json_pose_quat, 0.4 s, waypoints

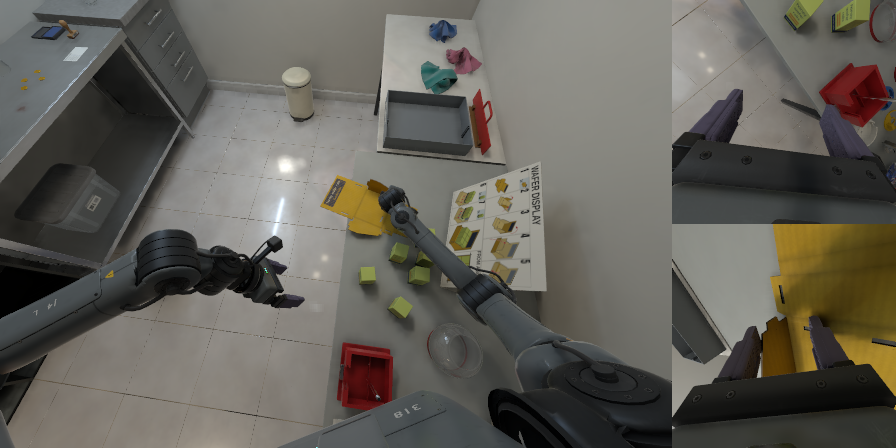R 596 -379 815, 43 -39 -81, -61 53 -59, 58. L 337 70 1028, -13 -43 -89, -93 -26 26, 94. Base. Camera 217 -18 1616, 38 -12 -92, -30 -95 0
{"right": {"position": [0.596, -0.379, 0.815], "rotation": [0.123, -0.391, 0.867, -0.282], "gripper": 0.058}, "left": {"position": [0.337, 0.070, 1.028], "rotation": [0.219, 0.791, -0.566, 0.076], "gripper": 0.094}, "base": [0.000, 0.000, 0.000]}

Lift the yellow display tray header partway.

{"right": {"position": [0.617, -0.336, 0.802], "rotation": [0.133, -0.426, 0.851, -0.278], "gripper": 0.060}, "left": {"position": [0.335, 0.072, 1.028], "rotation": [0.219, 0.792, -0.565, 0.076]}, "base": [0.003, 0.007, -0.075]}
